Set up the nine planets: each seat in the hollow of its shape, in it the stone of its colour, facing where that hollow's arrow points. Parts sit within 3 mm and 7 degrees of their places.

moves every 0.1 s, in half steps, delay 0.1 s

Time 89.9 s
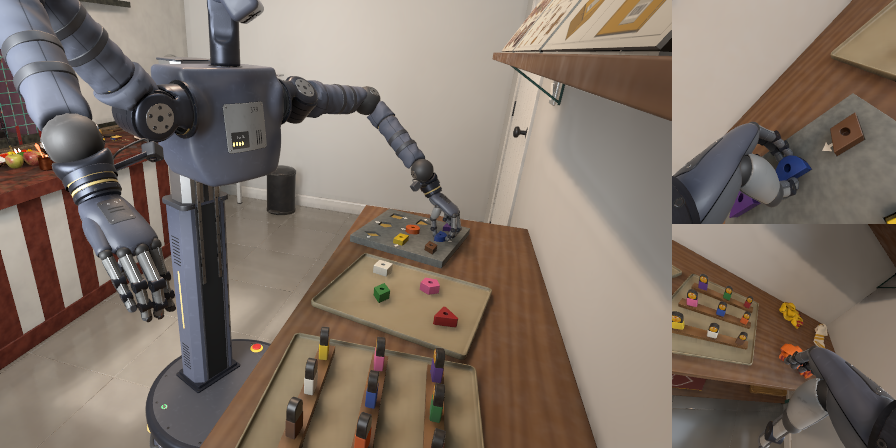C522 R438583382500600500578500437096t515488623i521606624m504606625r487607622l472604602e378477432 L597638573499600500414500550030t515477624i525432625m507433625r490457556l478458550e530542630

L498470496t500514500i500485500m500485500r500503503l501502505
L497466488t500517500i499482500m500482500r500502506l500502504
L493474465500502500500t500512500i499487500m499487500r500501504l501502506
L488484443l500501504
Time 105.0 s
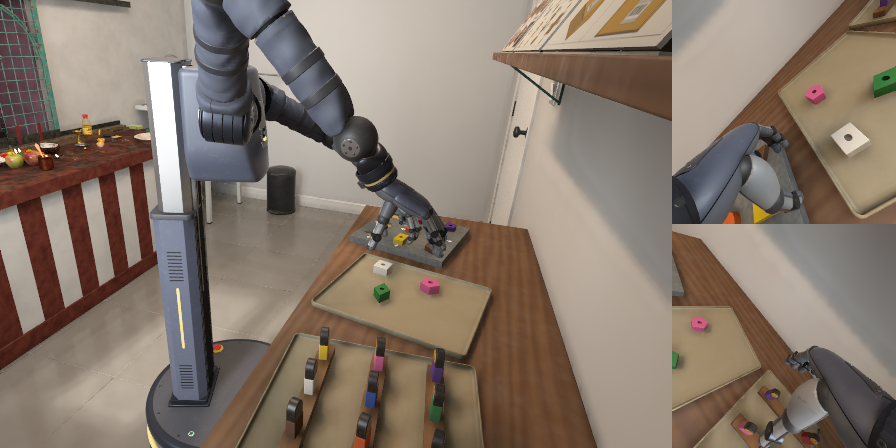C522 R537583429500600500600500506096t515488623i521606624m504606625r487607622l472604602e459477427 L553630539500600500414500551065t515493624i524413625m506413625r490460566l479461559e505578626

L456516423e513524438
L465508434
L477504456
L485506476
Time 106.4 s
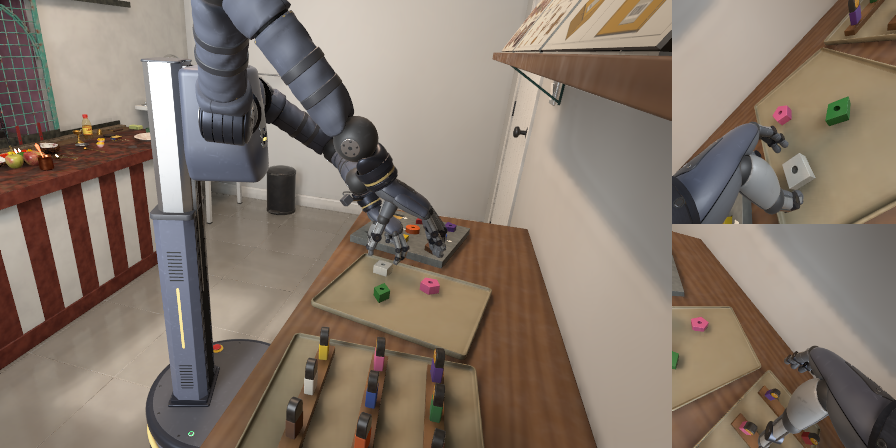C522 R537583429500600500600500506096t515488623i521606624m504606625r487607622l472604602e459477427 L543635520500600500414500550060t515491624i524416625m506416625r490460566l479461559e507584613

L499524501t500495500i500505500m500505500
L500522500t500496500i500505500m500505500
L499518499t500496500i500505500m500505500
L500514500t500496500i500505500m500505500
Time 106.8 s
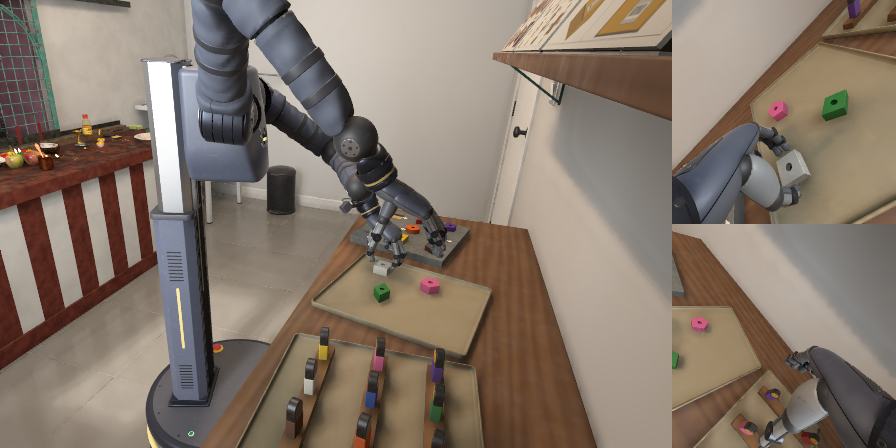C522 R537583429500600500600500506096t515488623i521606624m504606625r487607622l472604602e459477427 L543640520500600500414500550048t515485624i524422625m506422625r490460566l479461559e505586612

L500508500t500496500i500505500m500505500
L500504500t500496500i500505500m500505500
L499502501t500496500i500505500m500499500
Lt500495499i500503499m500503499
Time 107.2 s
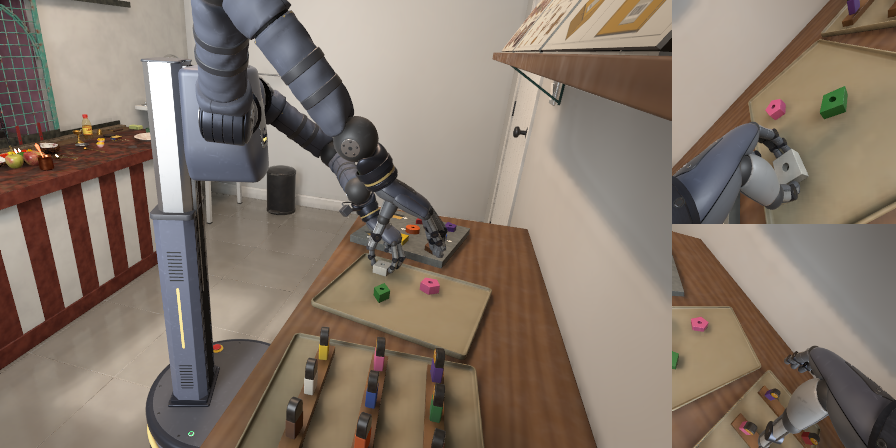C522 R537583429500600500600500506096t515488623i521606624m504606625r487607622l472604602e459477427 L543641520500600500414500550040t515481624i524427626m506426626r490460566l479461559e505586612

Lt501482496i499508498m500509497r500500498l500500498
Lt503471492i498515496m499516495r500500497l501500497
Lt503468490i498517496m499517494
L500498500t503467490i498518496m499517494r500500497l501499497
L500490500r500500497
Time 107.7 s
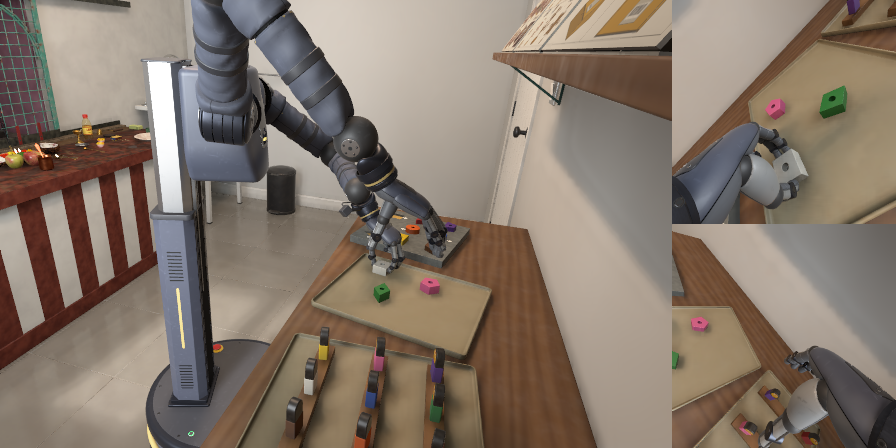C522 R537583429500600500600500506096t515488623i521606624m504606625r487607622l472604602e459477427 L543642520500600500414500550036t515479624i524428625m506428625r490460563l479461556e505586612

L500480500l500500498
L501466501t504467489r500500497l500500498
L503458509e511476512
L507464527r500499497l500499498
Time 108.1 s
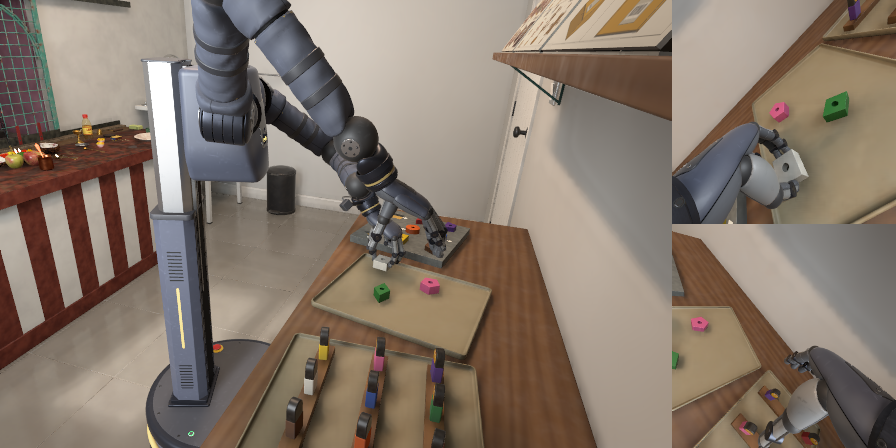C522 R537583429500600500600500506096t515488623i521606624m504606625r487607622l472604602e459477427 L543635521500600500414500550036t515479624i524428625m506428625r490460559l479460553e506583613

L512476547
L517482570
L521480585t503467489r499499498l500499499
L522474592e480466580
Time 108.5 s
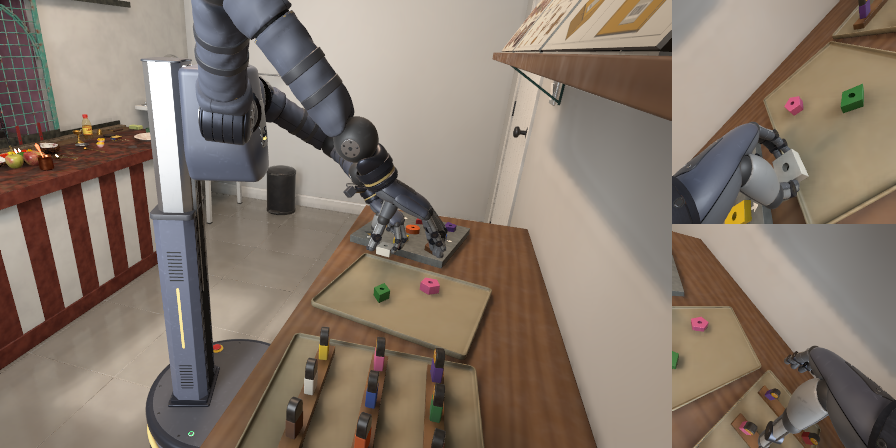C522 R537583429500600500600500506096t515488623i521606624m504606625r487607622l472604602e459477426 L547630535500600500414500550036t515479624i524428625m506428625r490459557l479459552e504579626

L522470595e477458580
L521476597501502501500r500498499e470462576
L522484598e466462571
L525490598
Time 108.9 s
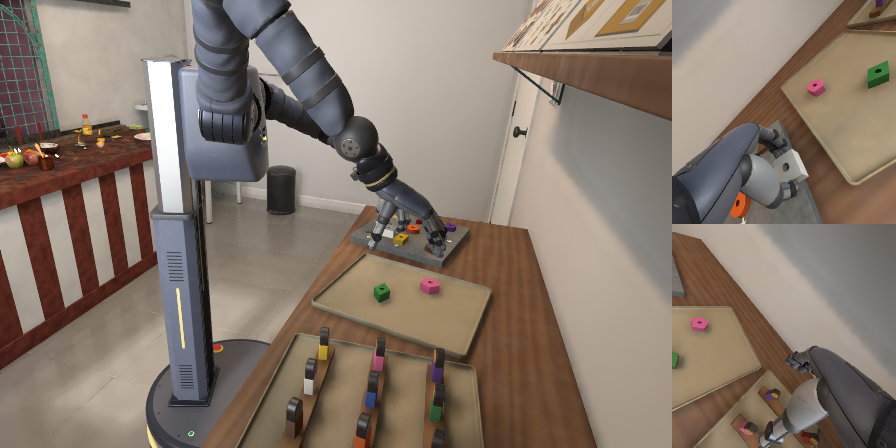C522 R537583429500600500600500506096t515488623i521606624m504606625r487607622l472604602e459477427 L551625557500600500414500551036t515479624i524428625m506428625r490457556l478459551e498570643

L524494599
L524498599
L524502599
L522504598
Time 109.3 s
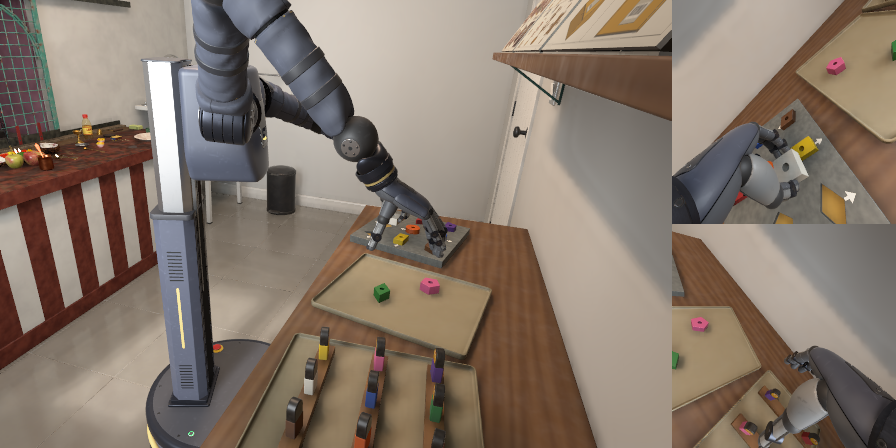C522 R537583429500600500600500506096t515488623i521606624m504606625r487607622l472604602e459477427 L557625579500600500414500551036t515479624i524428625m506428625r490457556l478459551e488564655

L524508599
L524510599e468474530
L522514598
L522520595500502500500
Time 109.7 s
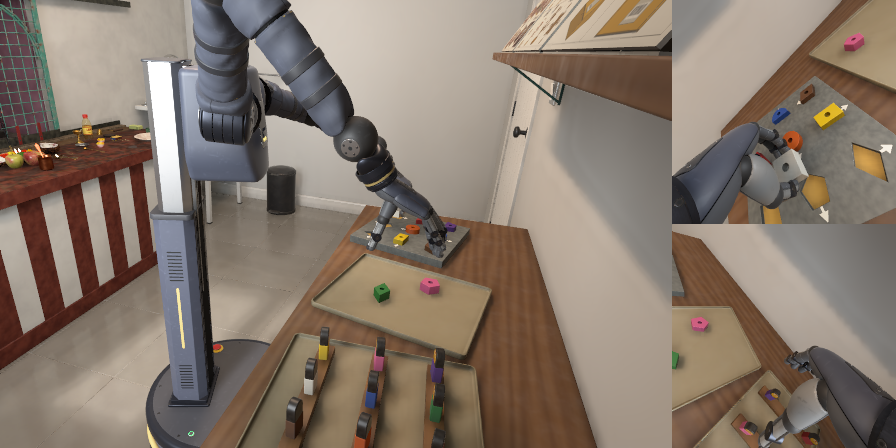C522 R537583429500600500600500506096t515488623i521606624m504606625r487607622l472604602e459477427 L561627598500600500414500551036t515479624i524428625m506428625r490457556l478459551e482560661

L521524591
L518520577
L514514558
L508512534
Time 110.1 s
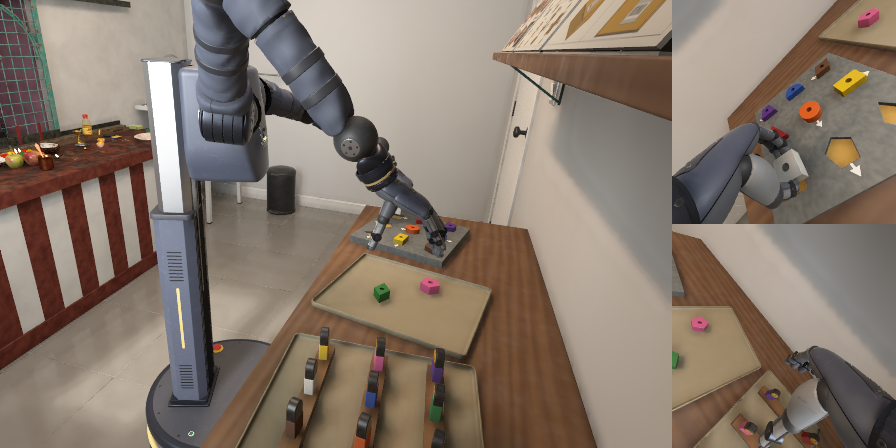C522 R537583429500600500600500506096t515488623i521606624m504606625r487607622l472604602e459477427 L566632617500600500414500552036t515479624i524428625m506428625r490457556l478459551e478559664

L503514514
L501512504
L500508500
hold
